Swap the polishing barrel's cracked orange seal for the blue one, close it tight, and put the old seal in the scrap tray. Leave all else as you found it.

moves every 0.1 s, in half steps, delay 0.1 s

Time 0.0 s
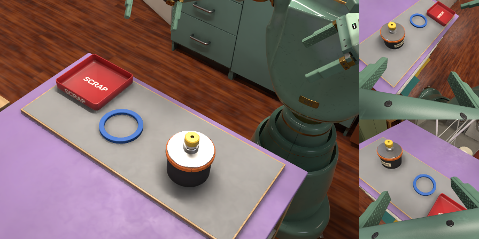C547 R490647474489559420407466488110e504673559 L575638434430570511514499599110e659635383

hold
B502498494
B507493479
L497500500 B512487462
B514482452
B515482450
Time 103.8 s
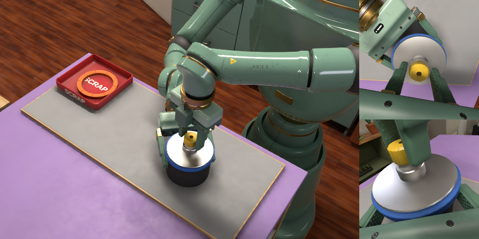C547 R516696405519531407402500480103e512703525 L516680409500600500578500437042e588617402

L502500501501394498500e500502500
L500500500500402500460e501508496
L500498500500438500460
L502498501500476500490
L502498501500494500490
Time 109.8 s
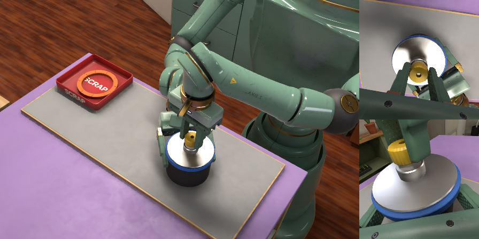C547 R516696405518531407402499481103e513703525 L516680409500600500425500566032e586644402

hold
R502500501
hold
R498494516 L502486501500504500500
R494486538 L503466500500506500540
R490476563502500501500 L512454497501504508540
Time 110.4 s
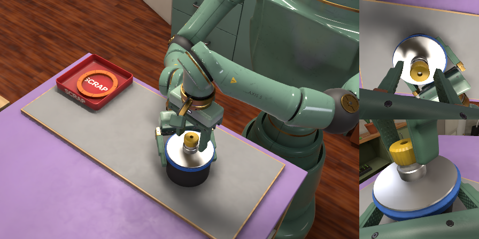C547 R516695406518531407402499481110e512703526 L516679409500600500426500567055e586643402

R484464583506500502500 L530456493504500521534
R486456585516498502500 L545464487507500528500
R488448571529498505500 L551476486509500532500
R487444560535500507500 L551484486509500532500
R487442556538500506500 L551486486509500532500
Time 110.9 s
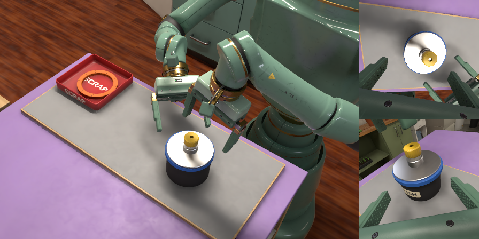C547 R512685427517542411402499480110e502694541 L524668407480598504429482568110e600646389

R490448553535500507500 L553486487509500532500
R492456544528500506500 L554486486507500533500e577562481
R495470529519500505500 L554484486507500533500e576564490
R497488513 L553484487509500532500
R499496502503500500500 L547486488508500529500
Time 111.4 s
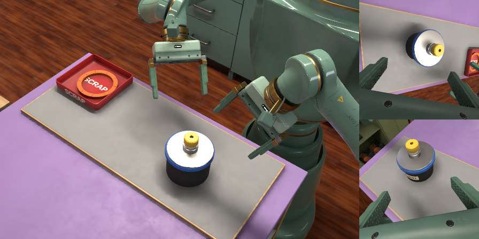C547 R510673439514566426402498480110e487676539 L538664403450586512439456566110e622662382

R500498500 L541488489506500525500
L528492493504500518500
L511496499
hold
hold
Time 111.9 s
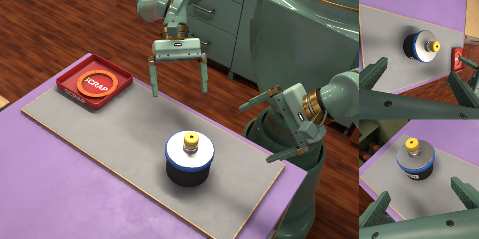C547 R510673440514567427402499480110e486675539 L547661400434574516449441563110e635672383

hold
hold
hold
L499500502
hold
hold
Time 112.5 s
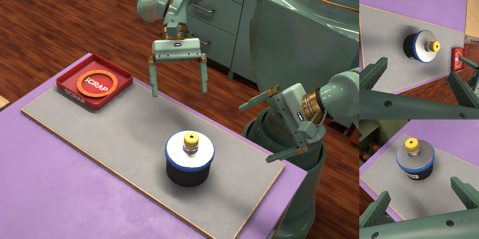C547 R510673440514567427402499480110e486675539 L547662400434574516449441563110e635671383

hold
hold
hold
hold
hold
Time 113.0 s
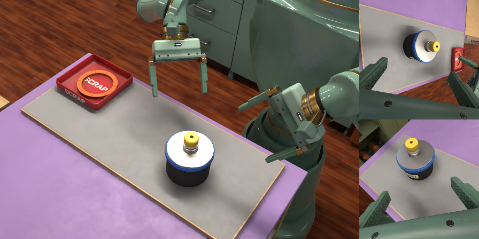C547 R510673440514567427402499480110e486675539 L547662400434574516449441563110e635671383

hold
hold
hold
hold
hold
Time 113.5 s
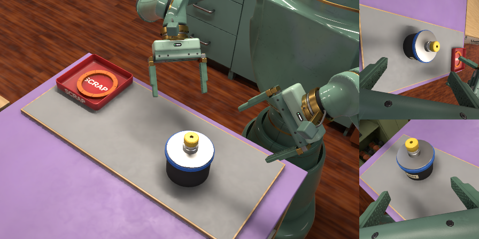C547 R510673440514567427402499480110e486675539 L547662400434574516449441563110e635671383

done
